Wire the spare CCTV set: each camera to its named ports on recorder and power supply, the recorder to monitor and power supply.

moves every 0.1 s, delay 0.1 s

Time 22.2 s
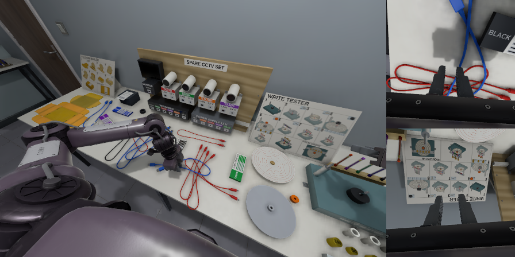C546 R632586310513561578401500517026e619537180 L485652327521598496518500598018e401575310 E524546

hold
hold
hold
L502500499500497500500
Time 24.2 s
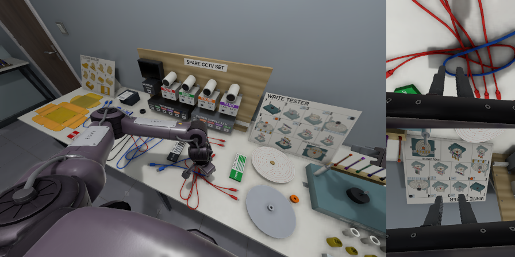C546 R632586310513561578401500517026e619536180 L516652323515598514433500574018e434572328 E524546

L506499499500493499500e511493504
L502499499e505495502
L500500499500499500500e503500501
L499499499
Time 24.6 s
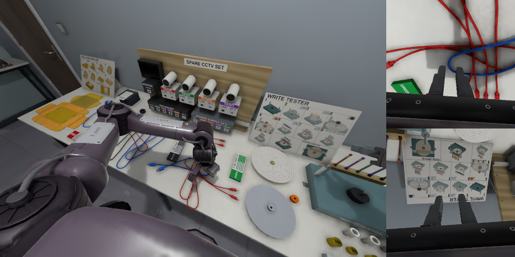C546 R632586310513561578401500517026e619536180 L518652323514598515428500570018e437571329 E524546

hold
L500500500
L502506503500498500500e506499501
L505511505500496500500e510495503
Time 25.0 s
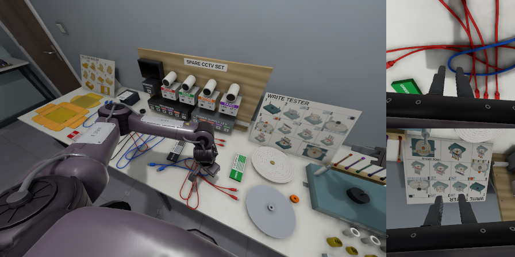C546 R632585310513561578401500517026e619536180 L518653324514598515428500569018e438571329 E524546

L506514506500496500500e511499502
L504515505500496500500e508505500
L502514502
L499511500
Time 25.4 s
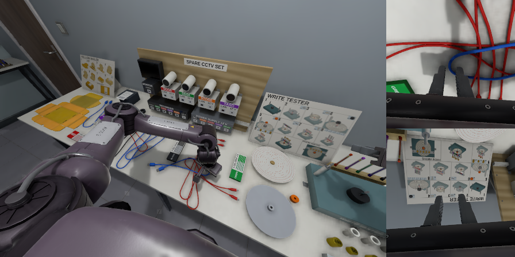C546 R632586310513561578401500517026e619536180 L521660326513598515424500565018e442571329 E524546

L498506499
hold
hold
L500499500501500499482
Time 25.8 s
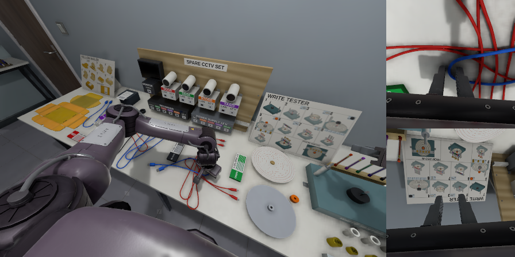C546 R632585310513561578401500517026e619536180 L521662326513598515424500565018e442572329 E524546

hold
L499500499500500500500
hold
hold
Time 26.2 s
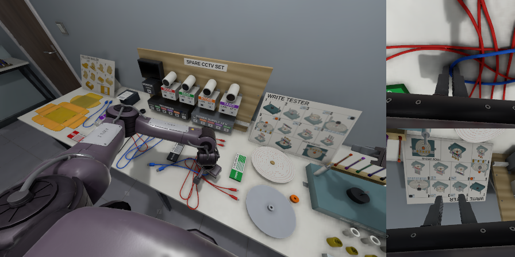C546 R632585310513561578401500517026e619536180 L521662326513598516424500565004e442572329 E524546

hold
hold
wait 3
L499498500
L499491500
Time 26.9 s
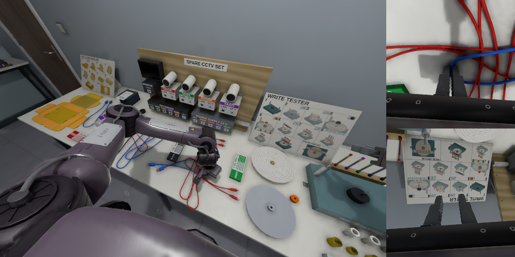C546 R632585310513561578401500517026e619536180 L521662326513598516424500565003e442572329 E524546

L500484501
L503481503500498500500
L506481507500496500500
L511486513500492500500
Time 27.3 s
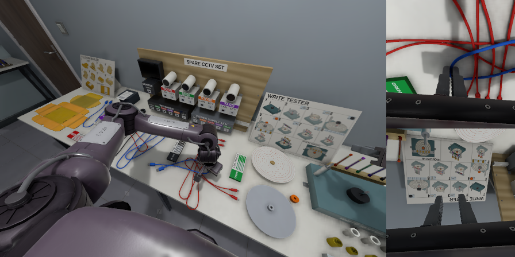C546 R632585310513561578401500517026e619536180 L522655327513598516423500563003e443569330 E524546

L515493518500489500500
L516497521500488500500
L516498522500488500500e521496501
L514498523500489500500
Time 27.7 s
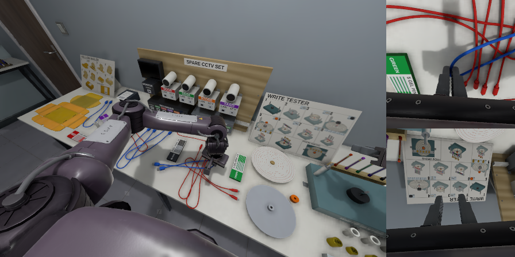C546 R632585310513561578401500517026e619536180 L528652334511598517414500552003e449569330 E524546

L512498524501489500500
L511498524501489499500
L511498524500489499500
L511498524500489500500
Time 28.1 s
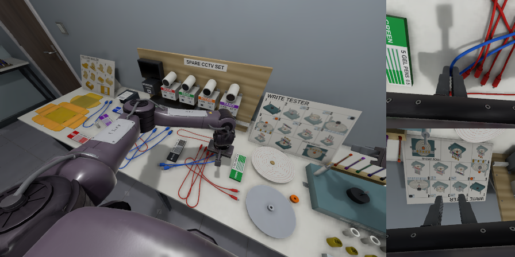C546 R632586310513561578401500517026e619536180 L534652345507598519407500536003e457568330 E524546

L511498524501490500500
L509498520501492500500
L506498515500494499500
L502498508500496499500
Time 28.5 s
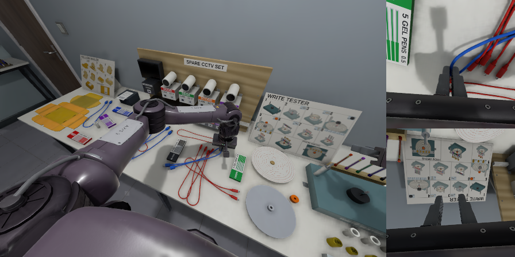C546 R632586310513561578401500517026e618536180 L540651356504598520402500520003e467567328 E524546

hold
hold
hold
hold
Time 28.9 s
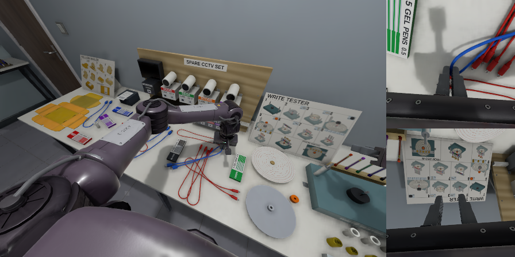C546 R632586310513561578401500517026e619536180 L541651357504598520402500518003e467567328 E524546

L499500499
hold
L498500499
hold
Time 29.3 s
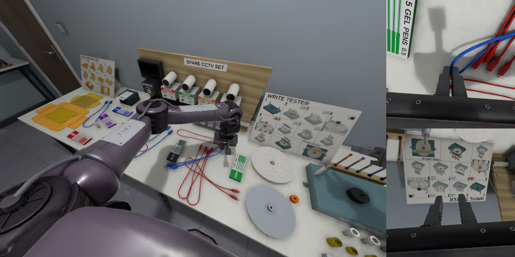C546 R632586310513561578401500517026e618536180 L541651357504598520402500518003e467567328 E524546

hold
hold
L501496502502503500500
L504493505503506499500
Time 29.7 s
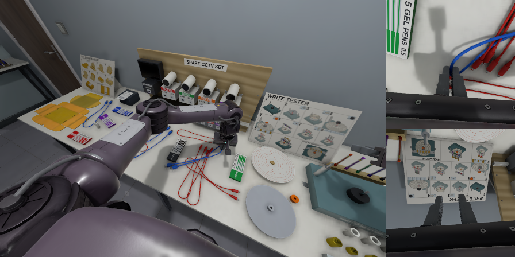C546 R632586310513561578401500517026e618536180 L541651358504598521402500520003e467567328 E524546

L507488509504509499500
L509484513506511498500
L510481513506513497500
L509480512506514497500e497485503
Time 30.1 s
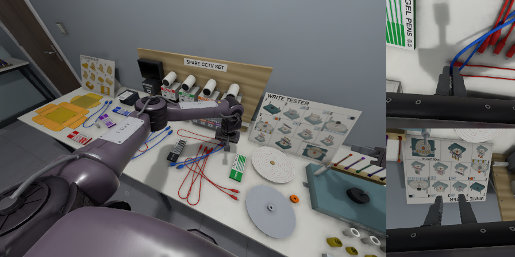C546 R632586310513561578401500517026e618536180 L545646362510596526406500533003e467565329 E524546

L508477509505513498500e496484503
L507476506505513497500
L507475505504513497500
L507475505504513497500
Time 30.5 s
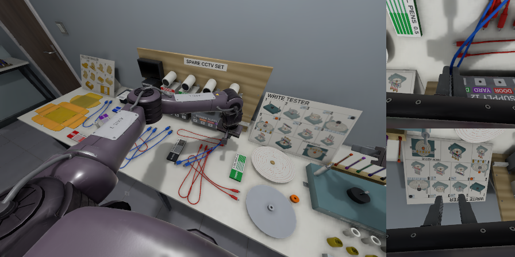C546 R632585310513561578401500517026e618536180 L549634366521593531416501554003e463557331 E524546

L506476505504513497500
L505478504504512498500
L504482503503509498500
L503487502502506498500
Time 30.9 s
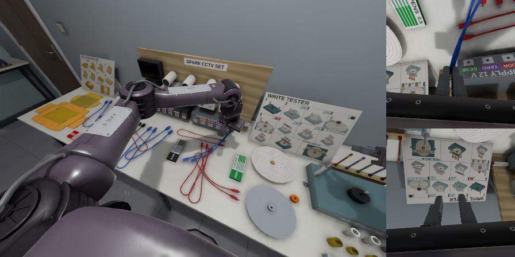C546 R632585310513561578401500517026e619536180 L552625368529590531427500568003e459553331 E524546

L501493501501503499500
hold
hold
hold
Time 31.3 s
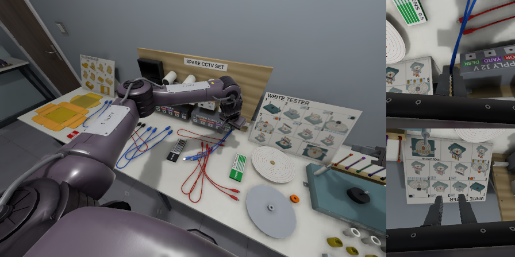C546 R632585310513561578401500517026e618536180 L553623369531590531429500570003e459553331 E524546

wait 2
L498499500
hold
L498499499
L498499499
hold
L497496498
L493490495500499500500
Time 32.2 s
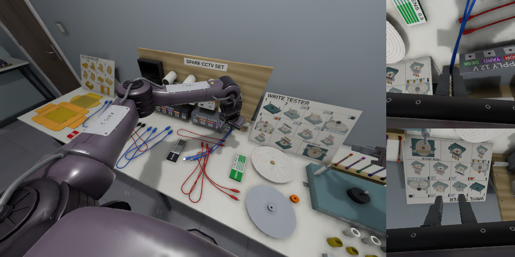C546 R632585310513561578401500517026e618536180 L552623369531590531429500570003e459553331 E524546

L489482492500497500500
L485476489500496500500
L483472488500496500500e488487500
L483471487500496500500e488478499
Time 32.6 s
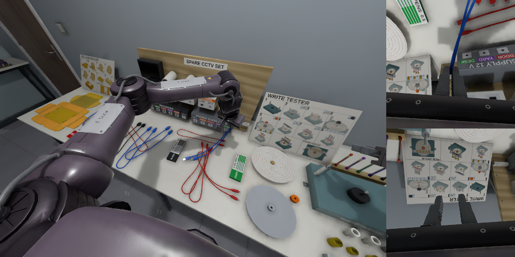C546 R632585310513561578401500517026e618536180 L547615365529590533426500567003e453548332 E524546

L483471487500496500500e491472498
L483472487500496500500e490470496
L484473487499495500500e491469494
L486475488499495500500e494471493
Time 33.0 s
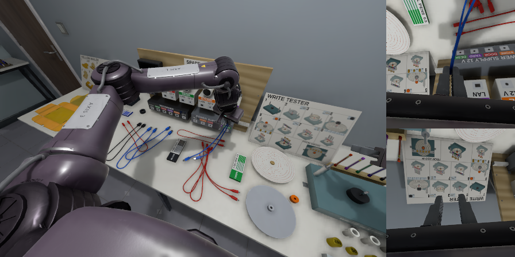C546 R632586310513561578401500517026e619536180 L540603360527590535421500562003e448536330 E524546

L489477489500496500500e496475493
L490479490500496500500e498479493
L491480491500496500500e499478492
L492480491500496500500e500479492
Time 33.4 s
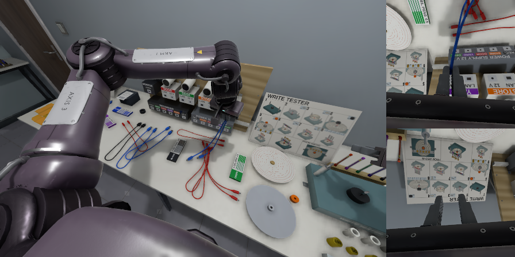C546 R632585310513561578401500517026e619536180 L536593355525590536417500556003e445524327 E524546

L493479490500496500500e500479491
L493480490500496500500e501478489
L493479491500495500500e501478488
L493479490500495500500e501478488
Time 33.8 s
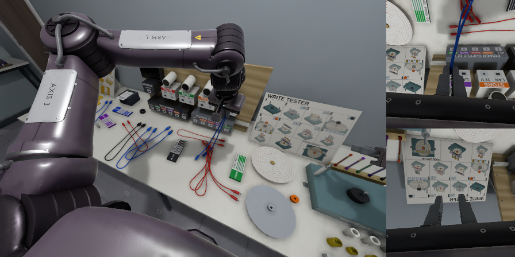C546 R632586310513561578401500517026e619536180 L534585352523590538414500551003e444517323 E524546

L493479490500496500500e500479487
L493480491500496500500e500480486
L493482492500496500500e500481485
L494483492500496500500e501482486
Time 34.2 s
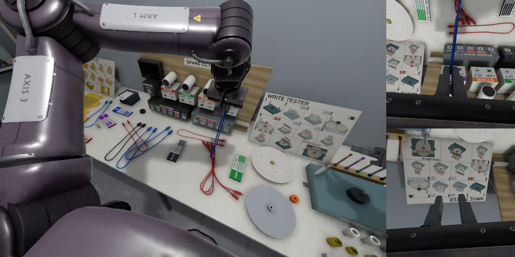C546 R632586310513561578401500517026e619536180 L531575348520590539410500545003e443505315 E524546

L495488494500497500500e501487490
Le501494495
hold
hold
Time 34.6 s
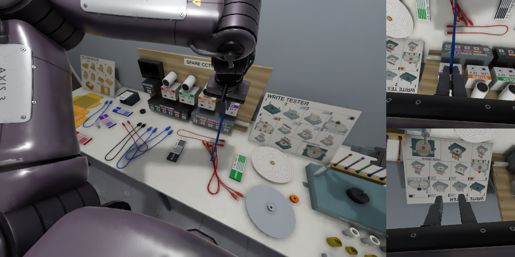C546 R632586310513561578401500517026e619537180 L530572346518590540409500541003e443502313 E524546

hold
hold
hold
hold
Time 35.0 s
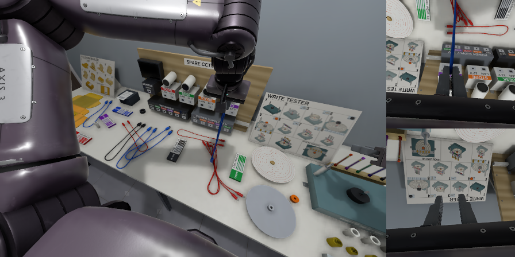C546 R632586310513561578401500517026e619536180 L530572346518590540409500542003e443502312 E524546

hold
hold
hold
hold
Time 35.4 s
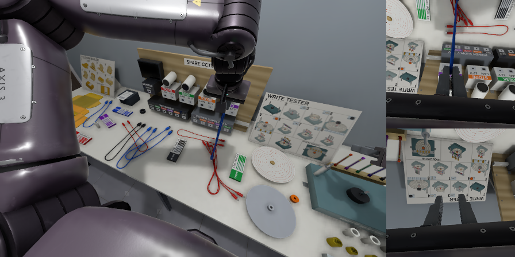C546 R632586310513561578401500517026e619536180 L530572346518590540409500542003e443502312 E524546

hold
hold
hold
R491502498499498500506
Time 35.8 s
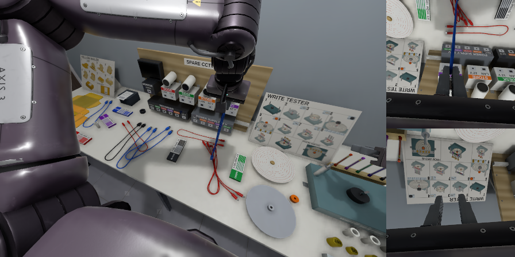C546 R632586310513561578401500517026e619536180 L530572346518590540409500542003e443502313 E524546

R481507498499496500500
R469512498498494500500
R459516498497492500500
R453519497497491499500
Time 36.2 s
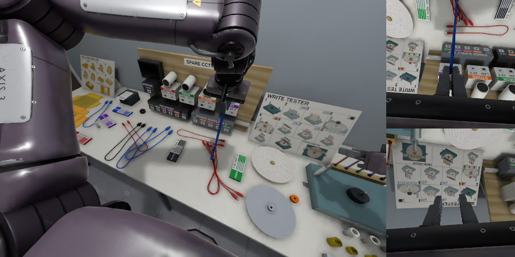C546 R620591310506564577400500508032e620539181 L530572346518590540409500542003e443502313 E524546

R450520497497490499500
R449520497496490500500e509564517
R450521497496490500500e505570522
R449522498497489500500e500559524
